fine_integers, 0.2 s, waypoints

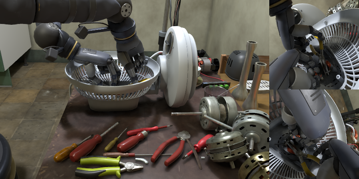R 688 27 78, 34 -31 -89, -4 94 -34, 34, tips 15 12 124, 15 80 126, 6 43 73, -9 41 64, -22 39 58. L 610 58 49, 32 3 -95, -94 -6 -32, 5, tips 15 -38 122, 24 -57 124, 6 -59 124, -10 -41 61, -21 -41 55. Camera 666 -646 396, 3 89 -45, 100 -2 2
68790,2734,7832,-1453,27618,-4767,3438,1489,1244,12406,1467,8019,12551,613,4344,7260,-946,4076,6434,-2161,3946,5839,61032,5766,4914,-21031,19657,-3166,508,1464,-3791,12180,2354,-5679,12405,580,-5918,12380,-995,-4095,6125,-2108,-4060,5502

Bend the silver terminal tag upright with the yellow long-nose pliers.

68856,2753,7949,-1274,27380,-5438,3244,1493,1379,12398,1488,7844,12544,614,4345,7271,-1046,4076,6534,-2124,3949,5766,60997,5885,4003,-21109,19704,-3038,301,1535,-3832,12242,2360,-5748,12412,568,-5629,12352,-1010,-4068,6101,-2101,-4008,5527
